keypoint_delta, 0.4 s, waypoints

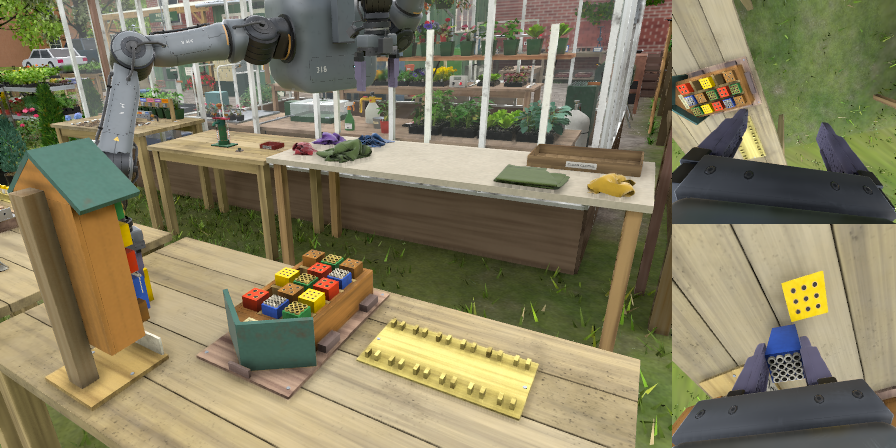R -549 548 1043, 0 100 -1, 72 1 69, 43. L 104 131 1280, 0 100 0, 84 0 54, 94. Base. Camera 657, -2 38 93, 100 5 0

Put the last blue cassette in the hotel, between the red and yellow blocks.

R623462549510500505491499498 L500500500 B500500500
